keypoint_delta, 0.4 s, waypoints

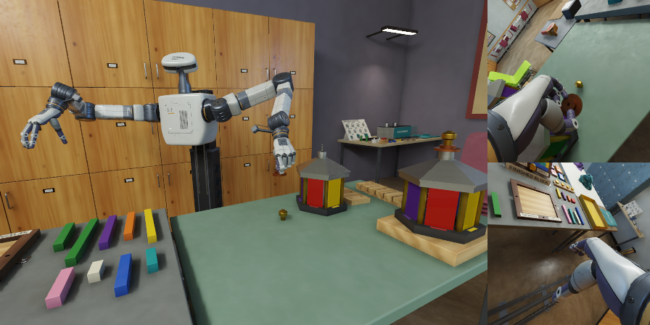R -765 86 889, 0 100 0, -35 0 -94, 96, tips 15 -12 123, 21 106 124, 4 106 125, -13 107 122, -28 104 102. L 132 233 858, 0 100 0, -4 0 100, 14, tips 17 -26 107, 18 -66 108, 6 -44 64, -10 -41 58, -21 -40 52. Base. Camera 368, -1 21 98, 100 4 0

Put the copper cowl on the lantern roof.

R500500500 L573426499498501485503501514t500495497i501507497m500499498r500499499l500499499 B500500500
